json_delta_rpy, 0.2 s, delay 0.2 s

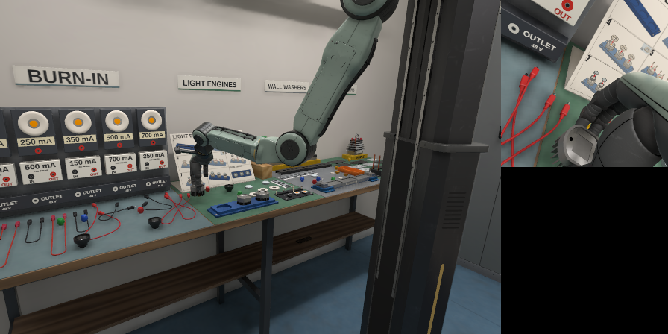R 548 -396 873, 0 0 -100, 23 -97 0, 45, tips 19 24 148, 31 88 150, 8 88 149, -13 51 68. Base. Camera 400 723 1233, -6 -97 -24, -100 6 2

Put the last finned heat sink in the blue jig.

{"arm": {"position": {"x": -33.5, "y": 28.2, "z": 1.8}, "rotation": {"roll": 0.4, "pitch": 0.2, "yaw": 4.3}, "grip": 0.26}}
